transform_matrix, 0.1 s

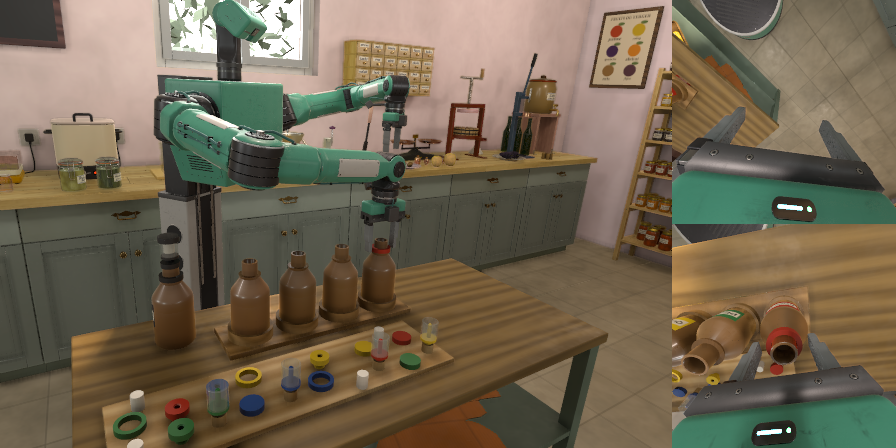R 599 -88 184, 0 0 -100, 56 83 0, 69. L 462 385 381, 0 0 -100, 0 100 0, 110. Base. Camera 929 -1141 578, -38 87 -30, 91 41 4
right matrix: -0.831 0.557 -0.004 0.599 0.557 0.831 0.002 -0.088 0.005 -0.001 -1.000 0.184; gripper: 0.069
left matrix: -1.000 0.000 -0.002 0.462 0.000 1.000 -0.002 0.385 0.002 -0.002 -1.000 0.381; gripper: 0.110
base: 0.000 0.000 0.000

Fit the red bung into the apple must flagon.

right matrix: -0.831 0.557 -0.004 0.599 0.557 0.831 0.002 -0.090 0.004 0.000 -1.000 0.206
left matrix: -1.000 0.000 -0.001 0.462 0.000 1.000 -0.001 0.385 0.001 -0.001 -1.000 0.381
